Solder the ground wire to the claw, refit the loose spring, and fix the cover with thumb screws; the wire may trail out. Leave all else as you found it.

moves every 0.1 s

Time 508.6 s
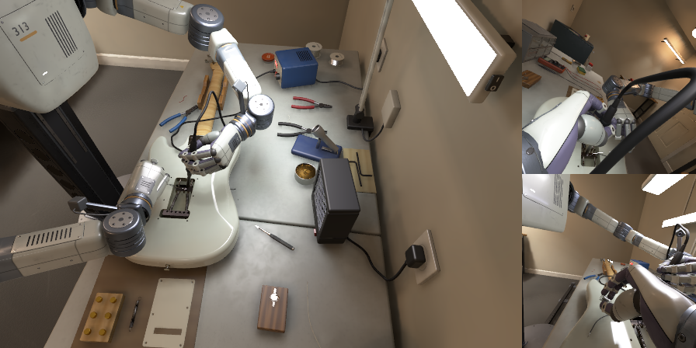C552 R426651366470572562537449578008t516534624i524558626m506558625r490542556l478542551e358617293 L455633367404524488490509599000t516459622i522449624m505447623r488439620l473447608e461605465

hold
hold
hold
hold
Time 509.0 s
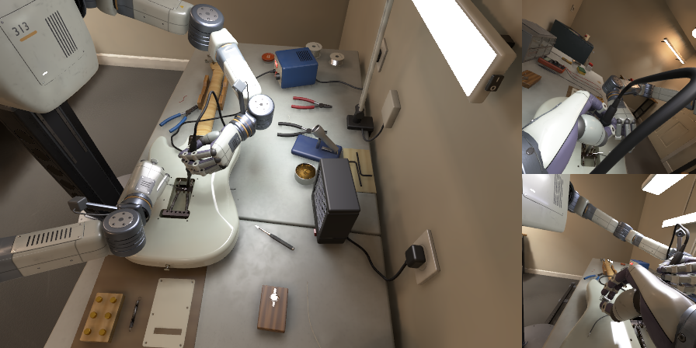C552 R426651366470572562537449578008t516534624i524558626m506558625r490542556l478542551e358617293 L455633367404524488490509599000t516459622i522449624m505447623r488439620l473447608e461605465

hold
hold
hold
hold
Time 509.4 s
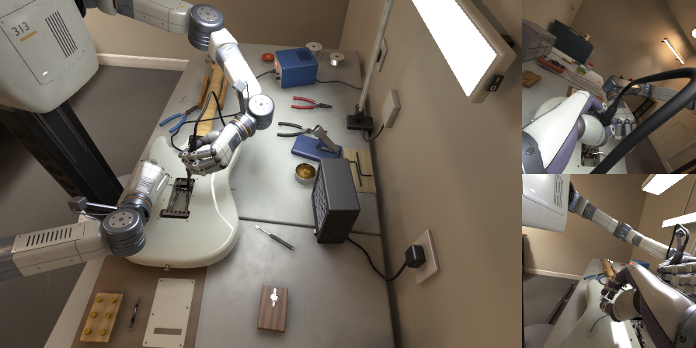C552 R426651366470572562537449578008t516534624i524558626m506558625r490542556l478542551e358617293 L455633367404524488490509599000t516459622i522449624m505447623r488439620l473447608e461605465

hold
hold
Lt505464480r501508497l501501499
hold
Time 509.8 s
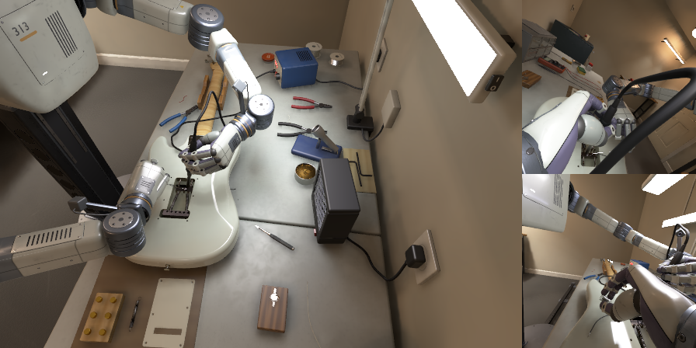C552 R426651366470572562537449578008t516534624i524558626m506558625r490542556l478542551e358617293 L455633367404524488490509599000t516459622i522449624m505447623r488439620l473448607e461605465

hold
hold
Ri499495499m499494497 L500501500
hold
